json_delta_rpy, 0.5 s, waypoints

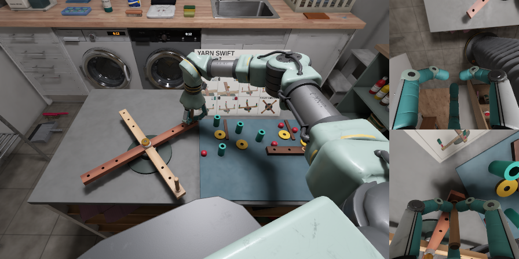R 586 -233 60, -2 4 -100, -99 -12 1, 7, tips 0 -11 131, 10 6 132, -11 5 132. L 381 319 294, 0 0 -100, 3 -100 0, 22, tips 0 19 133, 17 -10 133, -16 -10 133. Base. Head -24 50. Camera 96 -30 629, 59 -26 -77, -40 -92 0

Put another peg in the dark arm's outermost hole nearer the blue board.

{"right": {"position": {"x": 0.1, "y": 0.3, "z": 7.9}, "rotation": {"roll": -2.8, "pitch": -0.5, "yaw": 4.3}, "grip": 0.00, "thumb": {"thumb_x": 0.0, "thumb_y": 7.8, "thumb_z": -5.6}, "index": {"index_x": -11.7, "index_y": -6.8, "index_z": -9.3}, "middle": {"middle_x": 12.3, "middle_y": -6.0, "middle_z": -9.4}}, "left": {"position": {"x": 0.5, "y": -0.3, "z": -0.1}, "thumb": {"thumb_x": 0.0, "thumb_y": 0.5, "thumb_z": 0.4}, "index": {"index_x": -0.1, "index_y": 0.2, "index_z": 0.0}, "middle": {"middle_x": 0.1, "middle_y": -0.6, "middle_z": 0.3}}, "base": {"forward": 0.0, "left": 0.1, "turn_left": 0.0}}
